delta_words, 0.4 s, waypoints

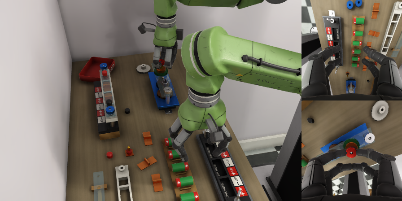R 33 576 837, 0 100 -1, 28 1 96, 17, tips 18 -17 130, 18 17 130, -18 7 126, -18 -7 126. L 91 533 442, 1 100 0, -98 1 -18, 56, tips 18 36 147, 18 -36 147, -18 -36 147, -18 36 147. Base. Camera 683, -2 66 75, 100 3 0

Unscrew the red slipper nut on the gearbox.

R right 2 down 1 away 12 ccw 38 close 15t500510495i500485492m500497498r500503498 L right 0 open 1t500501500i500499500m500499500r500501500 B500500500
